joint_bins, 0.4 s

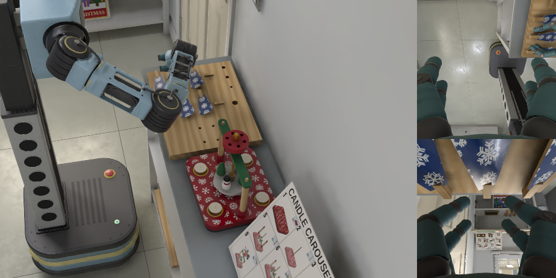R joints 61 31 -88 101 81 -46 -118, 408 67 74, -1 64 -77, -100 -2 0, 43, tips 18 -28 131, 19 31 131, -19 30 131, -19 -30 131. L joints 110 65 -89 117 -74 103 -37, 402 255 319, 0 0 -100, 0 -100 0, 112, tips 19 66 131, 19 -66 131, -19 -66 131, -19 66 131. Torso joints 726. Base. Camera 125 -1450 1475, 17 63 -76, 97 -22 4

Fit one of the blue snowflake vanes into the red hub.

124 126 126 123 126 131 125 54 128 131 127 128 126 127 128 126 127 128 130 127 128 128 128 128 128 128 128 255 128 128 128 128 128 128 128 128 128 128 128 128 128 128 128 128
